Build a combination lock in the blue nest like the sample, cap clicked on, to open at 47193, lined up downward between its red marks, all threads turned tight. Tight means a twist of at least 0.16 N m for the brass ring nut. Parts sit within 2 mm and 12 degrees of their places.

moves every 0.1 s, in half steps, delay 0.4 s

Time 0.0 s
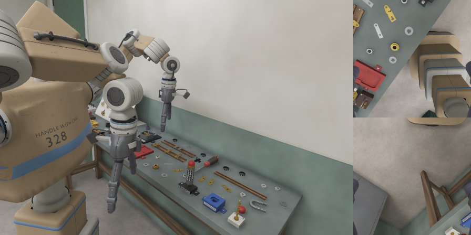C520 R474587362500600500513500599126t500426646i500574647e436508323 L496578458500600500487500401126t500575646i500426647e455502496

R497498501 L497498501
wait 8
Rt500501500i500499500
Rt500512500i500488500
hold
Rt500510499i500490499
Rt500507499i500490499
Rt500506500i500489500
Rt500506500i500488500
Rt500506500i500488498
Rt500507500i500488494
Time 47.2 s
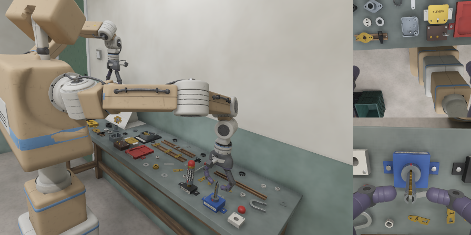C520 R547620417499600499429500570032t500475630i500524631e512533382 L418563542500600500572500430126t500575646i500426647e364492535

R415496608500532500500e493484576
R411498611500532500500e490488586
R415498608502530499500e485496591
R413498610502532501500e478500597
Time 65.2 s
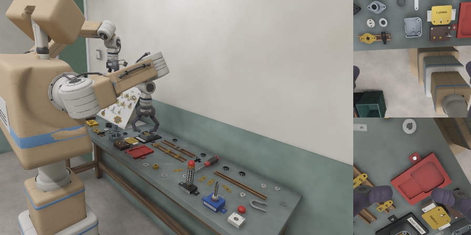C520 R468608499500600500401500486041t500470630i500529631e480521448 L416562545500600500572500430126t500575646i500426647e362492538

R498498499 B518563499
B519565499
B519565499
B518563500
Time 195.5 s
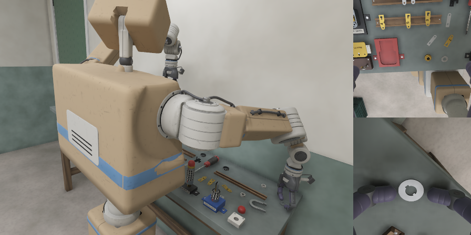C520 R619645424500600500492500400033t500475630i500524630e580550391 L496563508500600500572500430126t500575646i500426647e441492501

Rt500503500i500497500
hold
Rt500499500
Rt500500499i500495498
hold
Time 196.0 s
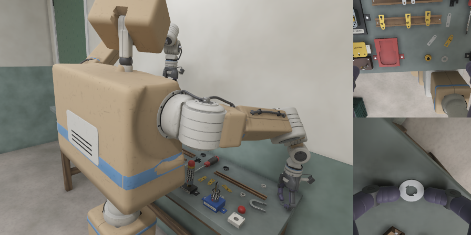C520 R619645424500600500492500400024t500479630i500520630e580550391 L496563508500600500572500430126t500575646i500426647e441492501

Rt500503499i500494498
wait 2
R495474497
R495448497
R495420497
R495404497500502500500
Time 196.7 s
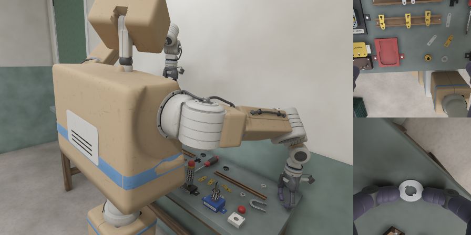C520 R619645424500600500492500400023t500479630i500518630e580550391 L496563508500600500572500430126t500575646i500426647e441492501

R491396496500506500500
R482394496498516501500
R463408493498542501500
R444428492501568502500e504450468
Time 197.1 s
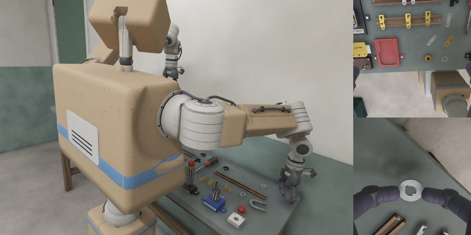C520 R619635424500600500492500400023t500479630i500518630e583543388 L496563508500600500572500430126t500575646i500426647e441492501

R433454491501584502500e502458470
R428476492499592502500e500472477
R426490495499594502500e500484485
R428498494501594502500e500488485
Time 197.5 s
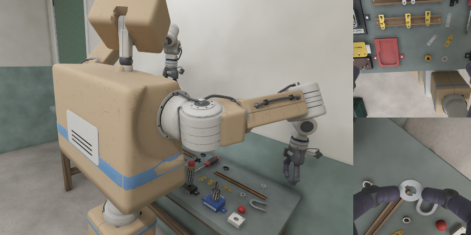C520 R616615424501600500477501403023t500479630i500518630e584529382 L496563508500600500572500430126t500575646i500426647e441492501

R430500494501592502500e501494489
R430500492501592502500e499494496
R430496494501592502500e498492501
R430498494501594502500e499496502
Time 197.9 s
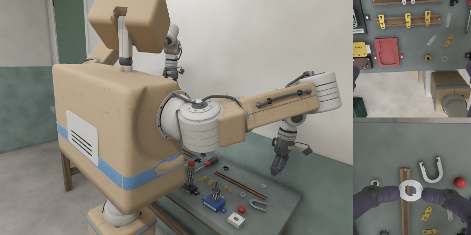C520 R602609423501600500423501436023t500479630i500518630e585522374 L496563508500600500572500430126t500575646i500426647e442492501

R430498494501594502500e496492507
R430498494501592502500e495496512
R430498494501594502500e497502513
R430498494501594502500e494496518
